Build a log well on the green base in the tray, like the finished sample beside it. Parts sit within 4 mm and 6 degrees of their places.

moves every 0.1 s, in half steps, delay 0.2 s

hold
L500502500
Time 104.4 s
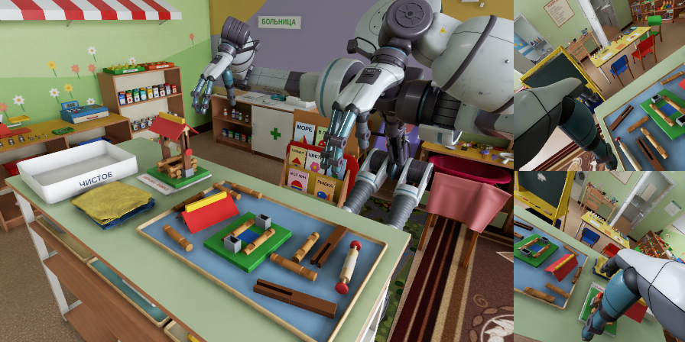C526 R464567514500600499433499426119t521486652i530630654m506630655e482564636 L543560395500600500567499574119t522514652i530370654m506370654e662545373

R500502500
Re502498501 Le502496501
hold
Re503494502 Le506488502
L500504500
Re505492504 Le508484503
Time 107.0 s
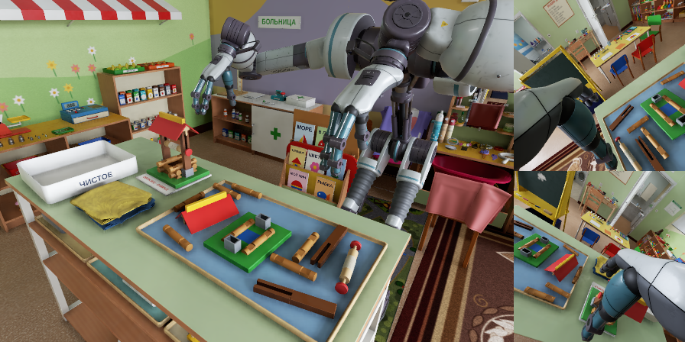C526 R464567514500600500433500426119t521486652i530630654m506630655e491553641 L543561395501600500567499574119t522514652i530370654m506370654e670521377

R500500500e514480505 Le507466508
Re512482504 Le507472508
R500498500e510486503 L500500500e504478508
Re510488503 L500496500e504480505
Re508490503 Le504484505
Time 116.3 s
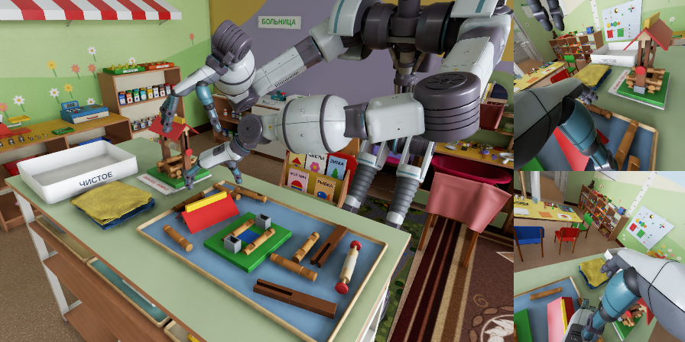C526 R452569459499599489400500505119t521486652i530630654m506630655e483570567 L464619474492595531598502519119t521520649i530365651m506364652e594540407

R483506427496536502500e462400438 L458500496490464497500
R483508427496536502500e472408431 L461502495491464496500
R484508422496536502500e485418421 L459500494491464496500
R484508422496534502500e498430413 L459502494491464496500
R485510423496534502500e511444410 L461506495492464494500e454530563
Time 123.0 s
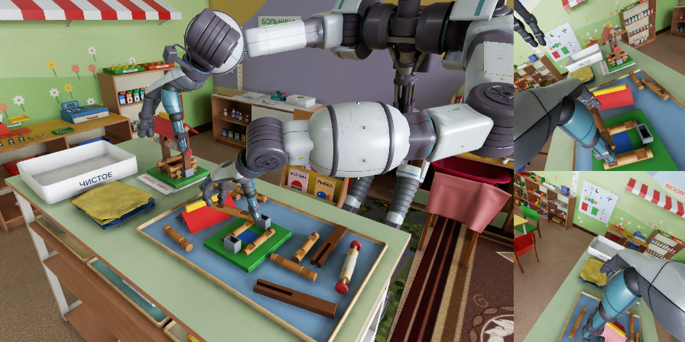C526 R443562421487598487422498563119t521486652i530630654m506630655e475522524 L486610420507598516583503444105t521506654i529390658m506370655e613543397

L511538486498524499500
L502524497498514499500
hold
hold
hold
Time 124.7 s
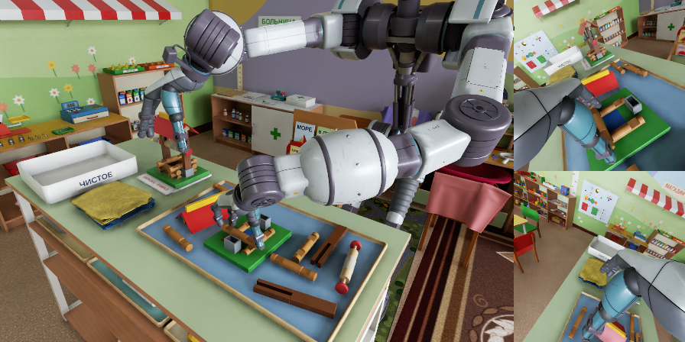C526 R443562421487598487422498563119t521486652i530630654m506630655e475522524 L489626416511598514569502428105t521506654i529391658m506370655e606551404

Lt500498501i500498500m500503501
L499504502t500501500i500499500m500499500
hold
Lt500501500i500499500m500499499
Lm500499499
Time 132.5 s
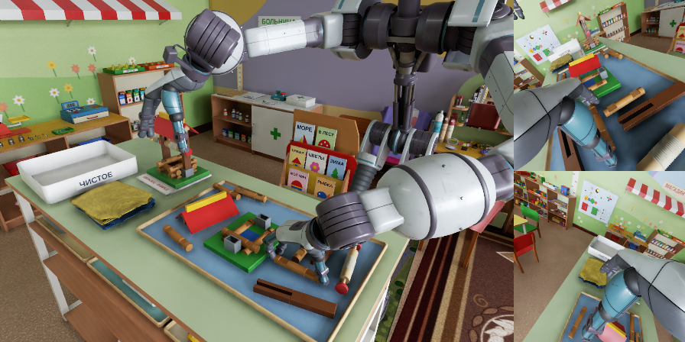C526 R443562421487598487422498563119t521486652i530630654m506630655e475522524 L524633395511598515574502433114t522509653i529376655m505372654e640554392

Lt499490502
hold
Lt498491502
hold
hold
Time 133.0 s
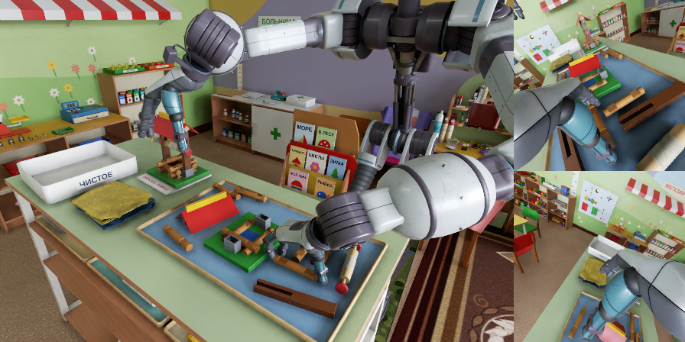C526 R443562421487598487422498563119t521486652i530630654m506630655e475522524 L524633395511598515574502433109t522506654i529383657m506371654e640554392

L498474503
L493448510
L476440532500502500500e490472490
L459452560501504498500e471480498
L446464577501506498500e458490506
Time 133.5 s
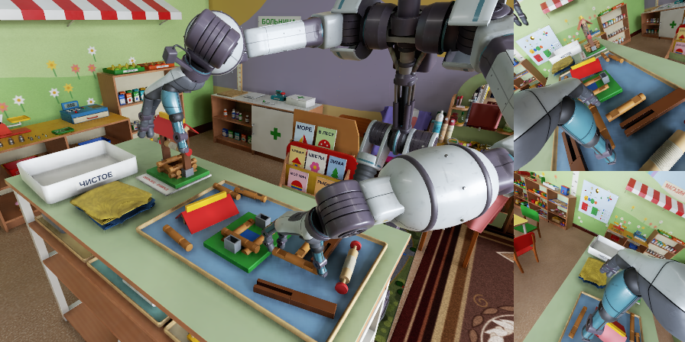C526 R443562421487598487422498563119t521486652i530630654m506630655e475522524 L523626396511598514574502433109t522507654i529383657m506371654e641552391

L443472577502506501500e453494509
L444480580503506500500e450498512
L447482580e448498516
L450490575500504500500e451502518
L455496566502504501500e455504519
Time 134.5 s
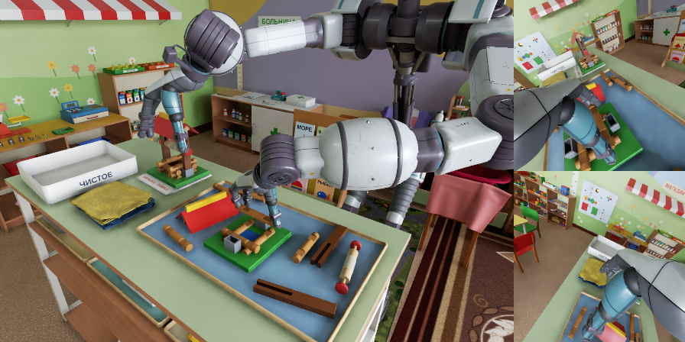C526 R443562421487598487422498563119t521486652i530630654m506630655e475522524 L500618430513598515569502427109t522507654i529383657m506371654e619550397

hold
hold
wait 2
L500510500
L499520502
L499530502
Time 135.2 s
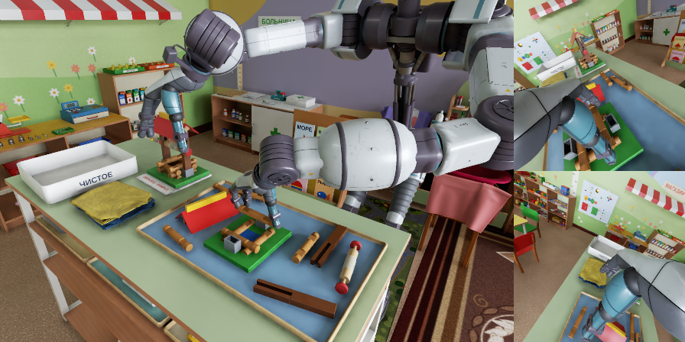C526 R443562421487598487422498563119t521486652i530630654m506630655e475522524 L500619430513598515569502427109t522507654i529383657m506371654e619550397

L500530500
L501530498
L500524500
L500516500
L500510500t499494501m500508501
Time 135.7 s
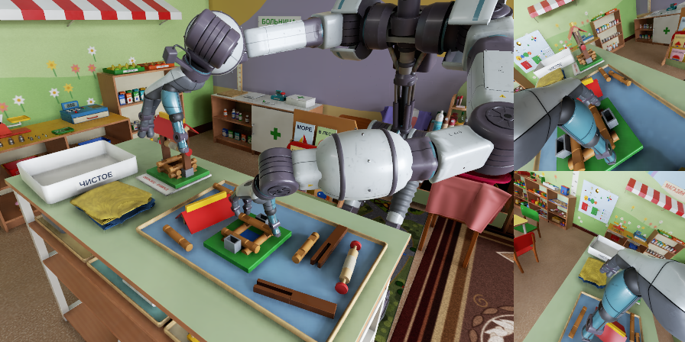C526 R443562421487598487422498563119t521486652i530630654m506630655e475522524 L500626430513598515569502427109t522507654i529383657m506371654e618554399

L500506500t500498500m500503500
L499504502t500501500m500499500
Li500499500
Li500498500m500499500
Lt500501500m500499499
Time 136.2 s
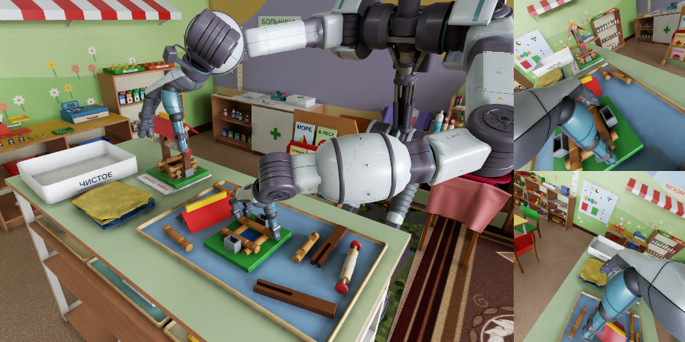C526 R443562421487598487422498563119t521486652i530630654m506630655e475522524 L500628430513598515569502427111t522508653i529383657m506370654e618555400

Lt500503499i500497499m500497498
Lt500510496i500488496m500493496
Lt500511495i500484494m500493496
Li500484494m500496498
Lt501505498i501486495
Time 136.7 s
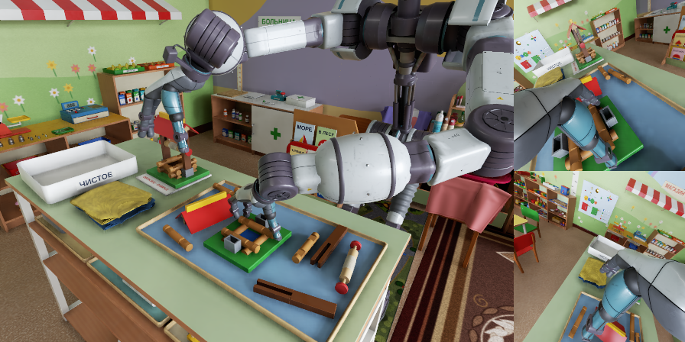C526 R443562421487598487422498563119t521486652i530630654m506630655e475522524 L500628430513598515569502427119t522516651i529377655m506363651e618555400

Lt500501499i501488495m500501501
hold
Lt500501500
Lt500501500
hold
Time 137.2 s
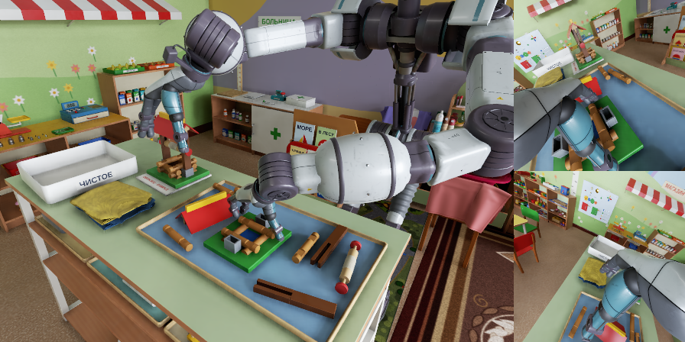C526 R443562421487598487422498563119t521486652i530630654m506630655e475522524 L500628430513598515569502427119t522520648i530366652m505363651e618555400

Rt500497499i500505498m500502499 Lt499499500
Rt499487494i500512493m500510494
Rt498478487i500523484m500514490
Rt500474482i500523482m500522484
Rt500481484i500519483m500521483
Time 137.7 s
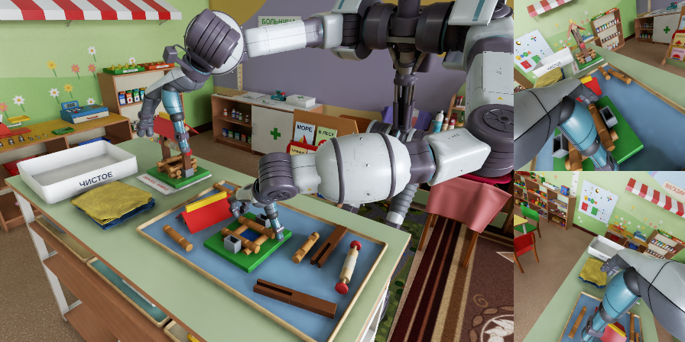C526 R443562421487598487422498563119t521479649i530636651m506636651e475522524 L500628430513598515569502427119t521520649i530366652m506363651e618555400

Rt501490490i500510490
Rt500496495i500505495m500508493
Rm500503497
R502502501t500501500i500499501m500498502 L500498500
R504510511500494500500t500505504i500495505m500494506e491492518 L500474497500498500500e503482490
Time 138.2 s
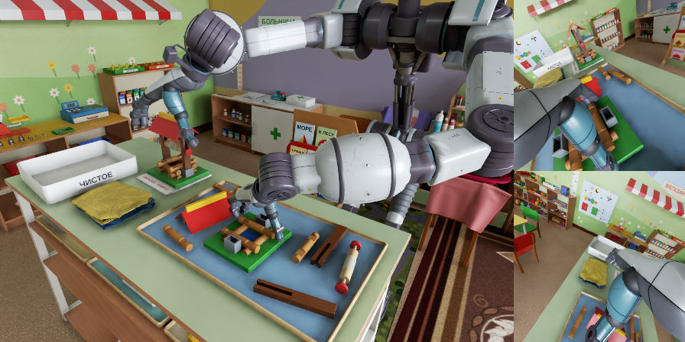C526 R443562421487598487422498563119t521456631i530659631m506660632e475522524 L500628430513598515569502427119t521520649i530366652m506363651e618555400

R509520522501486498500t500508508i500491508m500491509e481482538 L503448490499496502500e515470481
R510524533501480498500t500511510i500489510m500489510e478476551 L526438469498484503500e552466464
R515528537501478498500t500511509i500489510m500489509e478478556 L555448451496472502500e592470455
R518530536502478497500t501511507i500489509m500488508e480490555 L574460436495466504500e614470453
R517528533502478497500i500489508m500489508e484502553 L578466431495466504500e616470460
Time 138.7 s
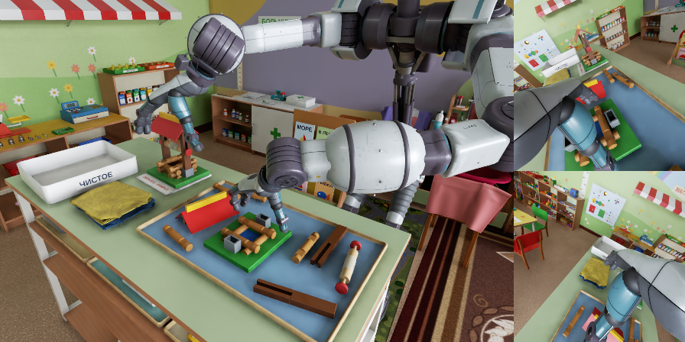C526 R445566426489598487416498554119t521465639i530650640m506650642e472519531 L503619426511598514574502433119t521520649i530366652m505363651e623550395

R514530534502478497500t500505503i500488507m500489507 L578472431495466504500e614470469
R512532537501478498500t500503502i500488507m500489506 L575474434495464504500e611470477
R512530537501478498500t500503502i500488506m500488504 L575476434493464502500e607468481
R513530535501478498500t500504503i500489504m500488502 L578476434494466501500e603468488
R514532534504478498500t500507504i500488502m500489501 L579480432494466501500e598470494
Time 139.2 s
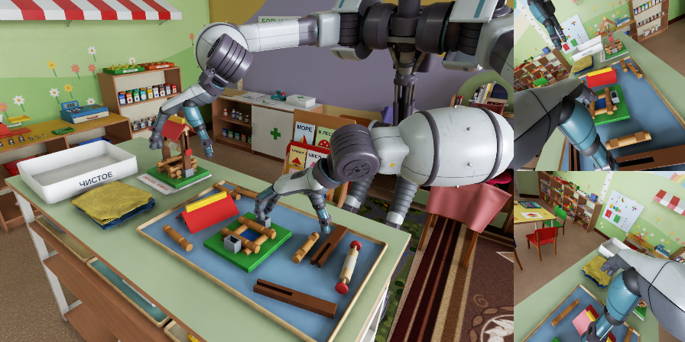C526 R450575436493599487406498533119t522476646i530631653m506630654e467520548 L525609406503599510593501464119t521520648i530366652m505363651e659540385

R515528534503478500500t500509505i500490500m500490500 L578478431492466501500e594468499
R515530534503476500500t500511505i500491500m500490500 L578484434493466500500e590472504
R513530535501476498500t500511503i500491499m500489499 L577486435493466500500e585474507
R513528535502478497500t500512502i500490500m500489500 L573488437493468500500
R515532537502478497500t500512501i500489500m500489500e500518553 L567492443494470498500
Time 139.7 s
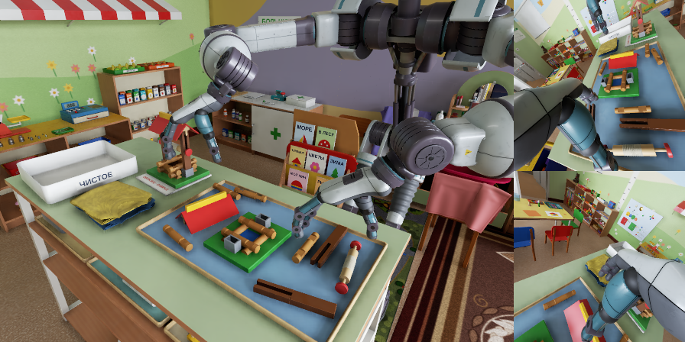C526 R453583444496599488401498514108t522487652i530616655m506615655e466521559 L544605390500600505600500492119t521520648i530366652m505363651e679534384

R514532534503478500500t500510500i500489500m500489500e500520553 L551502456495478496500
R513530535503478500500t500507499i500489500m500488500 L531508469496484499500
R513530535503478500500t500507499i500489500m500488500 L514508485
R513530535501478498500t500509500i500489500m500489500 L504502495498498499500
R514532534501478498500t500510500i500489500m500490500 L500500500
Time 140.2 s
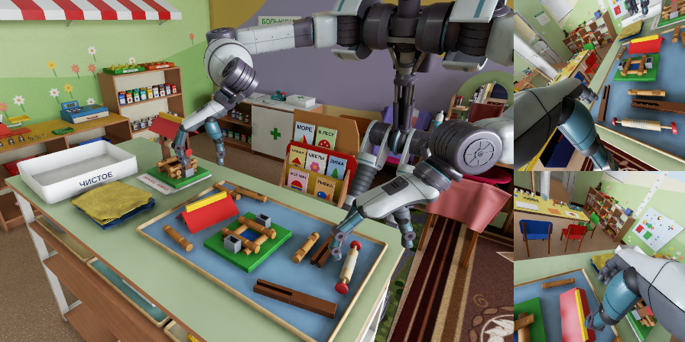C526 R458591453499600491400498494075t522503654i530599655m506597654e466524573 L557605377500600500599500514119t521520648i530366652m505363651e695530387

R514530534502478501500t500511500i500495500m500495500
R515530534502478501500t500512500i500495500m500496500
R514530534503478500500t500512500
R514530534501478498500t500512500e506494545
R514530534501478498500t500502500
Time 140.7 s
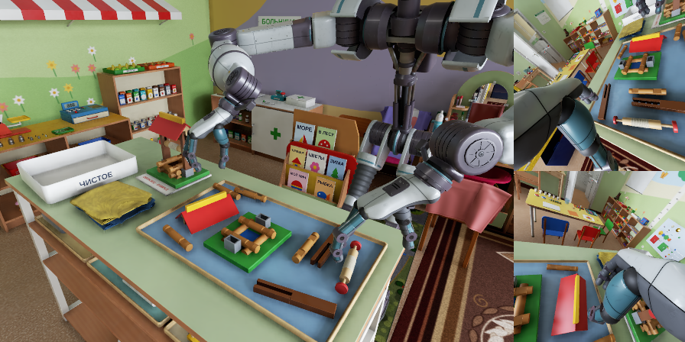C526 R462599463500600493404498473047t522519653i530587655m506586654e467526586 L557605377500600500599500514119t521520648i530366652m506363651e695530387

R513530535502478501500t500506499i500495499m500498499
R516532535502478501500t500501500i501500500m499500500
R514532534503478500500t500505500i500501500m500501500
R514532534503478500500t500505499i500498500m500499500
R514532534502478501500t500501500i500501500m500501500
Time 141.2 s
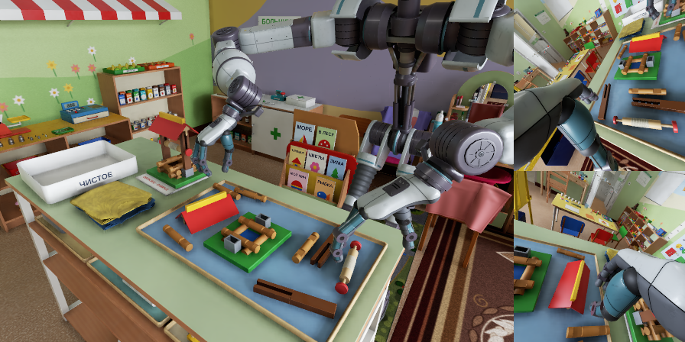C526 R466607472501600495411498454036t522527653i530583654m506584654e469526597 L557605377501600500599500514119t521520648i530366652m505363651e695530387

R514534534502478501500t500501500
R514532531502478501500
R511532531502478501500
R511532528500478500500
R511532526501482498500
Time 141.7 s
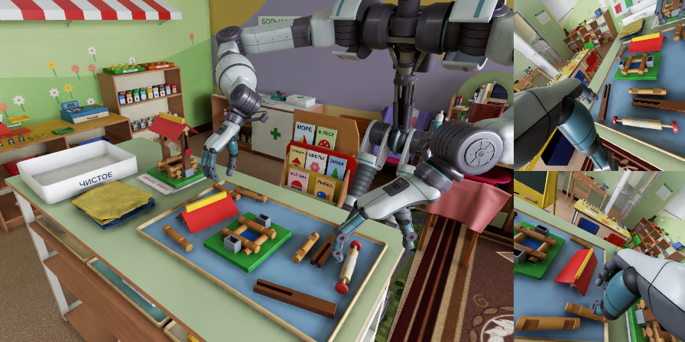C526 R469616480500600497423498437035t522530653i530585654m505586654e472526607 L557605377500600500599500514119t521520648i530366652m506363651e695530387

R508524516500486500500e504494511
R506520509502490501500
R502510504
hold
hold
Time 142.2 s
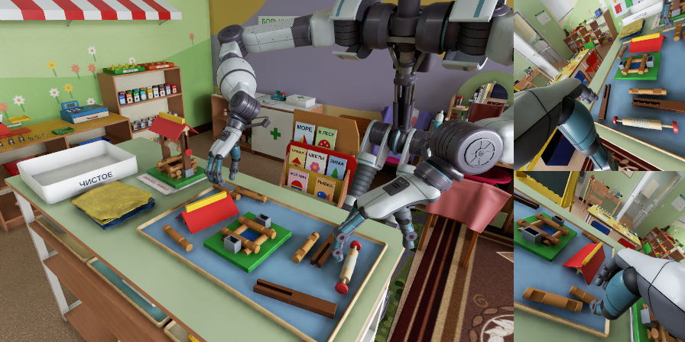C526 R472623485499600499432499427035t522530653i530585654m505586654e473525612 L557605377501600500599499514119t521520648i530366652m506363651e695530387

hold
hold
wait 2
R497516500500498500500
R496532499
R497540500
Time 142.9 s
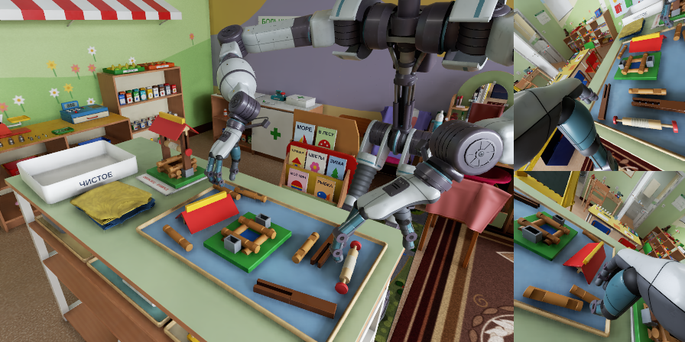C526 R471623485500600499432499427035t522530653i530585654m505586654e473525612 L557605377501600500599499514119t521520648i530366652m506363651e695530387

R497538500t500501500i500499500m500499500
R500532500t500505500i500495500m500495500
R503522500t499508500i500492500m500492500
R500510500t499510500i500490500m500490500
Rt500502500i500499500m501500500
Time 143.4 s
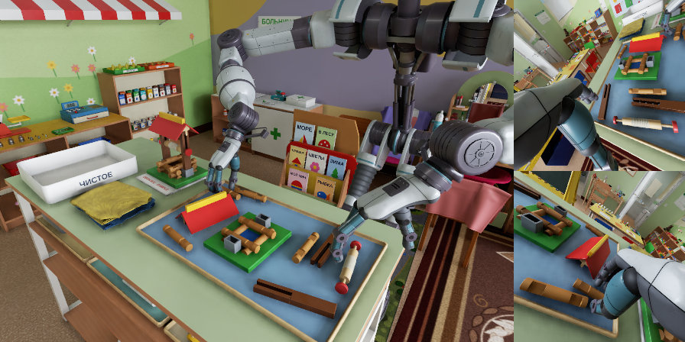C526 R471632485500600499433499426029t522533653i530582655m505583654e473529610 L557605377501600500599499514119t521520648i530366652m506363651e695530387

Rt501508498i500496498m500498499
Rt501513496i499492497m500497498
Rt501516495i499489497m500494498
hold
Ri500489497
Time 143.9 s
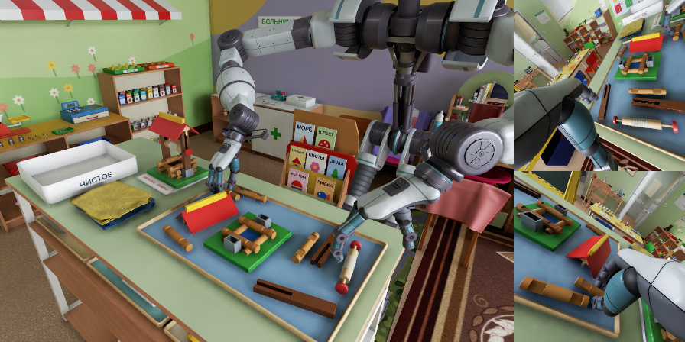C526 R471633485500600499433499426017t522540652i530577654m506578654e473530610 L557605377501600500599499514119t521520648i530366652m506363651e695530387

hold
hold
R500476500500496500500
R500450497500490500500
R502440491499478502500
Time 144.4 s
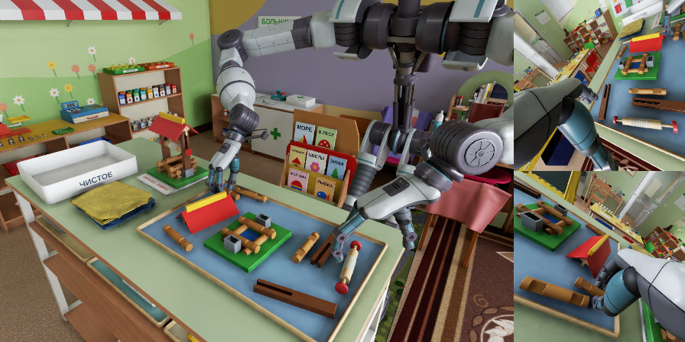C526 R471633485500600499433499426017t522540652i530576654m506577654e473530610 L557605377501600500599499514119t521520648i530366652m506363651e695530387

R506450482500468500500e497468508
R506458472500462500500e494472495
R508466460500462500500e491478483
R511474456500462500500
R511478453498462499500
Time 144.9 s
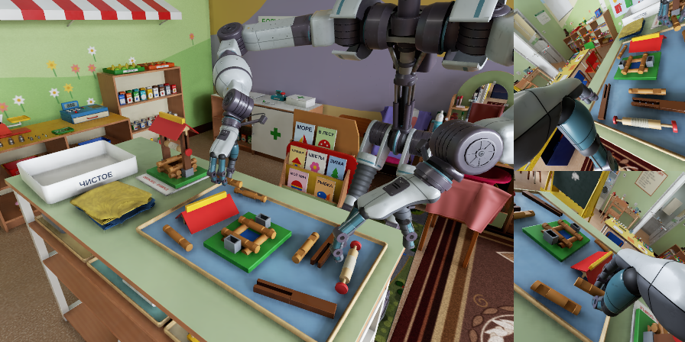C526 R472619481499600499454498411017t521540652i530576654m506577654e473523612 L557605377501600500599499514119t521520648i530366652m506363651e695530387

R510484450498462499500
R512488449500462500500
R513492450500462500500
R512494449498464499500
R512496449498464499500e485482438
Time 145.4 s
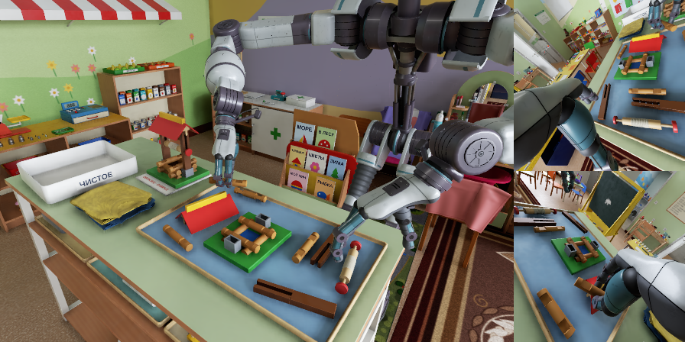C526 R475615467499600498491498400016t521540652i530576654m506577654e469519600 L557605377501600500599499514119t521520648i530366652m506363651e695530387

R512498449500462500500
R510498447500462500500
R512500449500462500500
R512500449500462500500
R512504449500462500500
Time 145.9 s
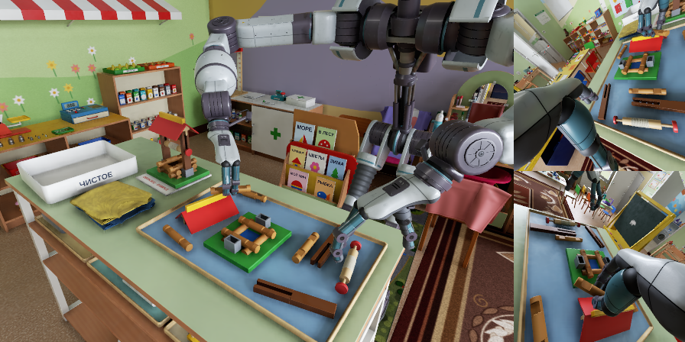C526 R478614453500600498525498403016t521540652i530576654m506577654e465517583 L557605377501600500599499514119t521520648i530366652m506363651e695530387

R512504449498462499500
R512506449498462499500e504526432
R512506449500464500500
R512508449500464500500
R512514451500462500500
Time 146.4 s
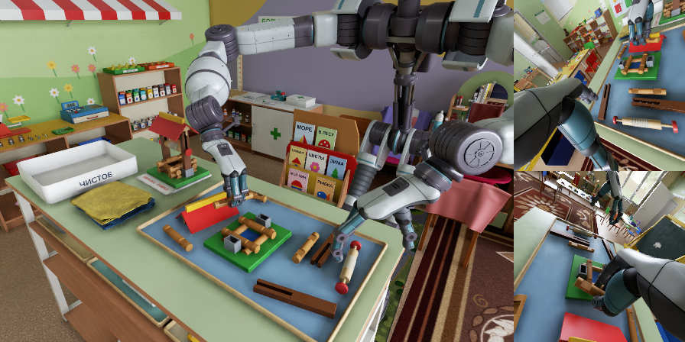C526 R481615439501600498556498417016t521540652i530576654m506577654e466524565 L557605377500600500599500514119t521520648i530366652m505363651e695530387

R511514453500464500500
R509514462499470502500
R505518476500478500500
R501510488500488500500e505506474
Re500496490
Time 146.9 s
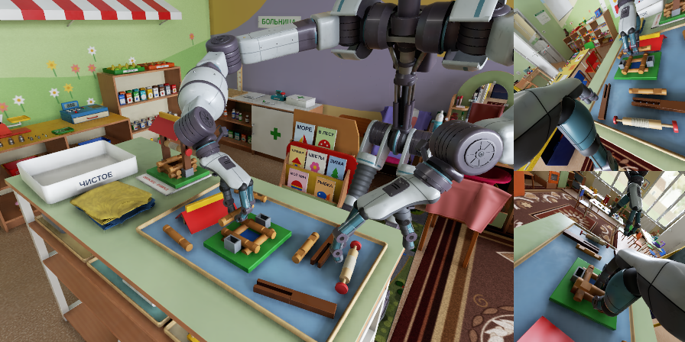C526 R484619429502600498577497436016t521540652i530576654m506577654e469531551 L557605377501600500599499514119t521520648i530366652m506363651e695530387

hold
hold
hold
hold
hold
R500500500
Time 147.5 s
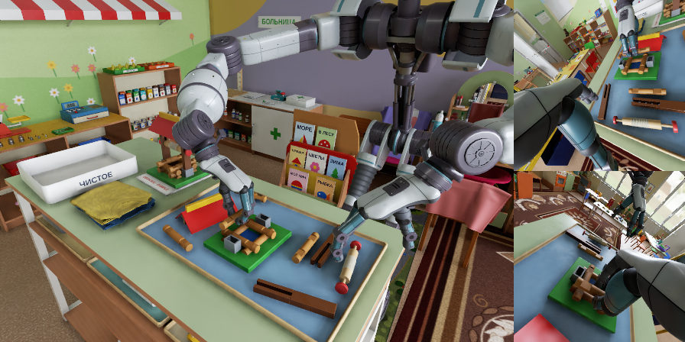C526 R484619428502600498579498439016t521540652i530576654m506577654e469532547 L557605377501600500599499514119t521520648i530366652m506363651e695530387

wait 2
R503512500
R505524496
R504528498501500498500
R501522498
R502516501
R500510500t500510498i500492498
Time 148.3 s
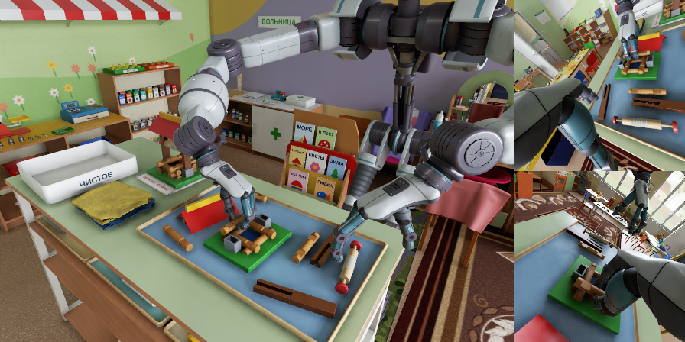C526 R485624427502600499579497439016t521540652i530576654m506577654e470534546 L557605377501600500599499514119t521520648i530366652m506363651e695530387

R500506500t500503499i500497499m500499499
Rt500499500i500501500m500501500
hold
Ri500501500m500501500
Rt500499500i500501500m500501500
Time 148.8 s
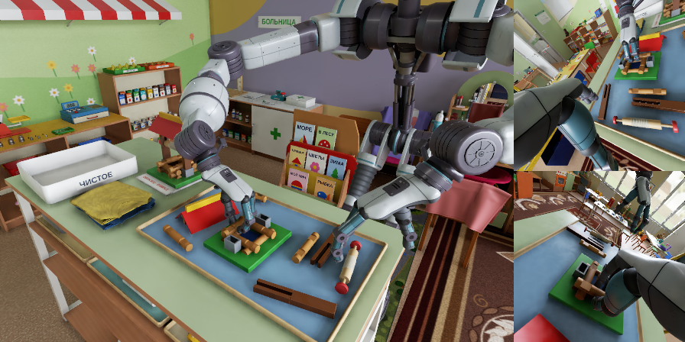C526 R485626427503600499579497439019t521538653i530577654m506578654e470536546 L557605377501600500599499514119t521520648i530366652m506363651e695530387

Rt500497500i500503500m500503500
Rt500494500i500506500m500505500
hold
hold
hold
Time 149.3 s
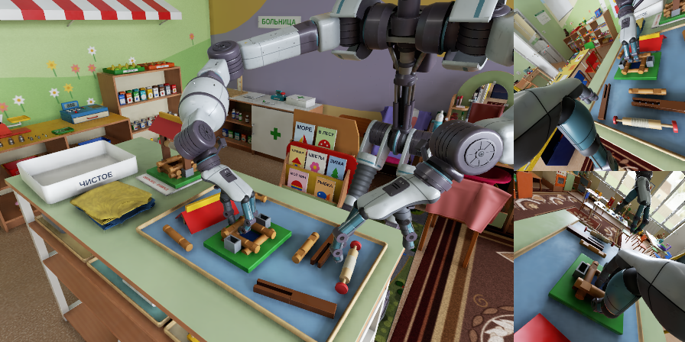C526 R485626427502600499579497439028t521534653i530582654m506582654e470536546 L557605377501600500599499514119t521520648i530366652m506363651e695530387

Rm500501500
Rm500501501
R500496500
R500476500500502500500e494480505
R503454500500506500500t500497501i500503500m500502500
R511454496501516498500t500494501i500506500m500506500
R525470494502524497500t500491500i500509500m500509500
